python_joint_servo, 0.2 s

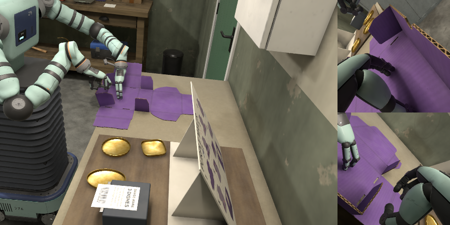R joints 37 36 -36 131 57 -123 101, 451 -127 97, 11 2 -99, 99 0 11, 14, tips 13 20 90, 15 58 90, 5 36 59. L joints 60 37 -58 89 91 -62 -11, 502 24 14, 7 0 -100, -16 99 -1, 77, tips 13 5 104, 18 -85 105, 4 -85 105. Torso joints 229. Base. Camera 718 -1155 657, 3 85 -53, 99 3 10
right.servo_j([0.652, 0.632, -0.634, 2.284, 0.991, -2.146, 1.759])
right.gripper.move(0.014)
right.move_thumb(0.013, 0.020, 0.090)
right.move_index(0.015, 0.058, 0.090)
right.move_middle(0.005, 0.036, 0.059)
left.servo_j([1.042, 0.639, -1.013, 1.562, 1.596, -1.088, -0.189])
left.gripper.move(0.077)
left.move_thumb(0.013, 0.005, 0.104)
left.move_index(0.018, -0.085, 0.105)
left.move_middle(0.004, -0.085, 0.105)
torso.move(0.229)
base.move(0.000, 0.000, 0.000)

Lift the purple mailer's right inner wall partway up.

right.servo_j([0.476, 0.912, -0.563, 2.358, 0.785, -1.639, 1.491])
right.gripper.move(0.027)
right.move_thumb(0.012, 0.012, 0.091)
right.move_index(0.014, 0.067, 0.091)
right.move_middle(0.005, 0.037, 0.062)
left.servo_j([1.039, 0.632, -1.020, 1.546, 1.593, -1.090, -0.193])
left.move_thumb(0.014, 0.005, 0.104)
left.move_index(0.018, -0.084, 0.105)
left.move_middle(0.002, -0.085, 0.106)
